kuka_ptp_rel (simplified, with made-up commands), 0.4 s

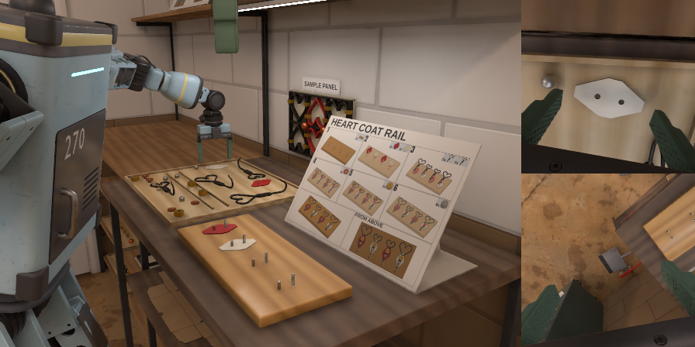R joints 147 57 -101 98 -60 113 -135, 381 -336 457, 0 0 -100, 0 100 0, 110. L joints 68 89 -82 60 103 -67 -104, 282 757 48, 0 0 -100, 95 30 0, 95. Torso joints 502. Base. Camera 398 -835 457, 3 96 -29, 100 -4 -2

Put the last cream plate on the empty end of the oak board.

R: PTP_REL {A1 -0.11, A2 -0.15, A3 -0.05, A4 -0.22, A5 -0.07, A6 -0.04, A7 -0.12}
L: PTP_REL {A1 -1.64, A2 -2.23, A3 -0.73, A4 -2.24, A5 1.13, A6 2.11, A7 -1.62}
L: GRIP(98.1)
SET_base({forward 0.4, left 0.0, turn_left -0.02})
